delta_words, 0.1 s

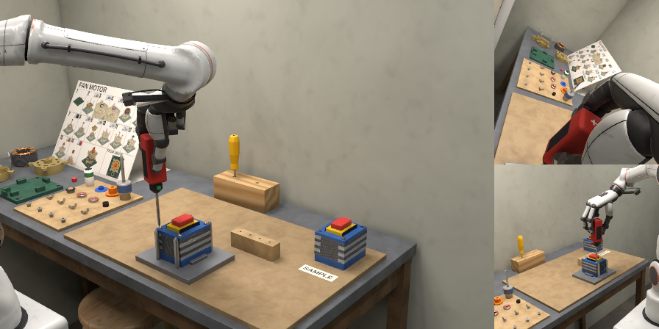R -209 426 1274, -8 98 19, -43 -20 88, 37, tips 30 36 176, 32 93 178, 8 95 176, -14 61 80, -31 59 72. Base. Camera 1496, -1 33 94, 100 2 0

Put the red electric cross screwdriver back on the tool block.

R right 0 tipleft 1 close 15t497548481i497473490m501484494r500500500l501500501 B500500500
